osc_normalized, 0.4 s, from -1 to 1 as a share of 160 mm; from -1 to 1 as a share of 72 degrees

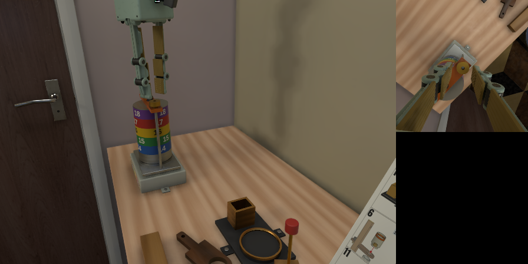R 544 682 1102, 0 0 -100, -82 -57 0, 44. Camera 408 -43 1273, 31 87 -39, 94 -35 -3

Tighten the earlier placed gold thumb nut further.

[-0.005, 0.103, 0.044, -0.003, 0.002, 0.492, 0.50]
